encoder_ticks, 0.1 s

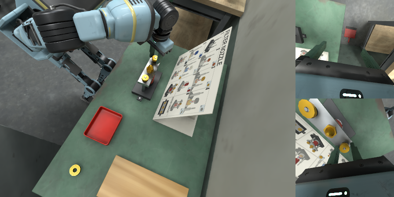R joints 162 14 -116 79 -52 83 168, 559 -67 137, 0 1 -100, -92 40 0, 35. L joints 159 43 -95 99 -63 104 -122, 487 221 197, 0 0 -100, 0 100 0, 110. Torso joints 261. Base. Camera 674 -513 650, -10 43 -90, 90 43 10
3891,2206,731,2947,1453,2996,3962,35,3858,2540,971,3178,1332,3228,665,110,261,0,0,2048

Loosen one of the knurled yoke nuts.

3883,2210,745,2946,1441,3004,3891,23,3858,2540,971,3178,1333,3228,665,110,261,0,0,2048
